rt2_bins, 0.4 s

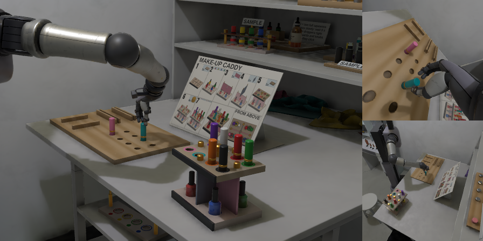R 451 -294 847, 0 0 -100, 56 83 0, 30, tips 13 18 104, 19 61 105, 5 60 105, -8 34 55. Base. Camera -838 -1145 1327, 84 46 -30, 48 -88 2

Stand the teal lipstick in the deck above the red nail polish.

0 128 128 121 128 128 128 197 127 129 129 128 124 129 128 123 129 128 128 128 128 128 128
